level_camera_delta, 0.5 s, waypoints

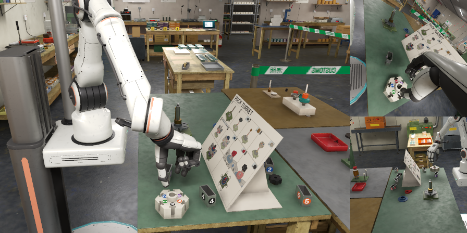R 2 505 743, 1 100 2, 59 -2 81, 56, tips 21 28 176, 34 105 178, 9 105 178, -14 57 93, -30 56 84. Base. Camera 1489, 0 38 92, 100 -1 0

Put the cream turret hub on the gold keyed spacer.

R496536490498500501501t500500500r500501499l500500500 B500500500
